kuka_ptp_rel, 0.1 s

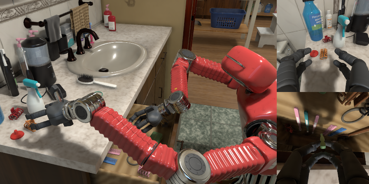R joints 137 0 -97 101 49 -79 -5, 656 164 737, 81 22 -55, -34 93 -13, 6, tips 18 -11 146, 18 11 147, -18 5 145, -18 -4 145. L joints 134 46 -80 61 -98 47 -91, 914 388 912, 90 -15 -41, -22 -97 -14, 62, tips 18 39 147, 18 -39 147, -18 -39 147, -18 39 147. Torso joints 50. Camera 413 917 1392, 23 -82 -52, -96 -27 -1

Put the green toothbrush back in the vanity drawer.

R: PTP_REL {A1 -0.78, A2 -1.62, A3 0.39, A4 -2.64, A5 -0.13, A6 -1.52, A7 2.73}
R: GRIP(0.0)
L: PTP_REL {A1 -0.03, A2 0.01, A3 0.01, A4 -0.04, A5 0.04, A6 -0.02, A7 -0.06}
L: GRIP(62.6)
